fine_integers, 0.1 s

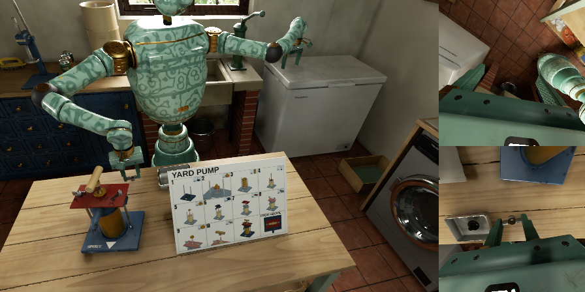R 404 -378 139, 2 0 -100, -25 -97 -1, 39. L 232 677 313, 0 0 -100, 0 -100 0, 110. Base. Camera 1117 -520 850, -60 48 -64, 59 80 4
40407,-37793,13911,-31089,4007,-301,3870,23171,67736,31322,-31412,-27,18,11000,0,0,0

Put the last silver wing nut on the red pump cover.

42885,-38502,18700,-31226,3085,-246,0,23181,67738,31324,-31416,-25,20,11000,7,-8,-3
